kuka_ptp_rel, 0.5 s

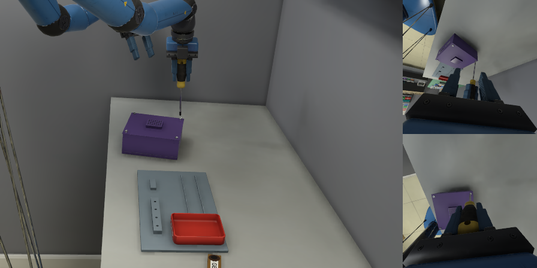R joints -33 54 38 0 -83 150, 637 153 224, 13 9 -99, 89 -45 7, 32. L joints 27 32 74 39 -113 -101, 588 329 246, 11 -59 -80, 99 7 9, 44. Torso joints 842. Base. Camera -186 -1236 735, 51 76 -40, 85 -51 11

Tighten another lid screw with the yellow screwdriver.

R: PTP_REL {A1 -0.31, A2 -1.21, A3 2.21, A4 -0.26, A5 -1.09, A6 -60.82}
R: GRIP(0.0)
L: PTP_REL {A1 0.02, A2 0.05, A3 -0.14, A4 -0.01, A5 0.04, A6 -0.06}
